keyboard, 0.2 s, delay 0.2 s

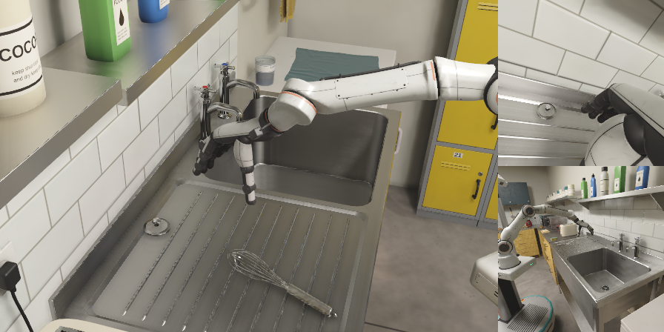R -42 792 1156, -17 98 -9, -76 -7 64, 136, tips 21 -16 175, 30 148 177, 6 149 178, -18 150 173, -40 147 146. Camera 1831, 1 54 84, 100 -2 0

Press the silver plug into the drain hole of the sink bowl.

> a38 f23 s6 k1 q3 j2
